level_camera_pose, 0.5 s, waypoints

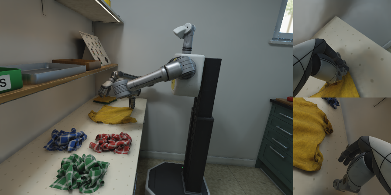R -367 410 1468, -24 97 0, -46 -11 -88, 46, tips 14 20 134, 25 82 136, 7 82 135, -11 82 131. L -97 486 1403, 1 100 3, -14 3 -99, 0, tips 19 -54 131, 25 -59 136, 6 -56 135, -11 -51 132. Base. Camera 1313, 2 26 97, 100 -7 0
R408603617476597500454489412046t500500500i500500500m500500500r500500500 L476622601501600503486503401000t500500500i500500500m500500500r500500500 B500500500

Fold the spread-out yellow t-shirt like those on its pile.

R409603617477597499456489411053t499496500i500504500m500504500r500505500 Lt503474484i495526487m500512494
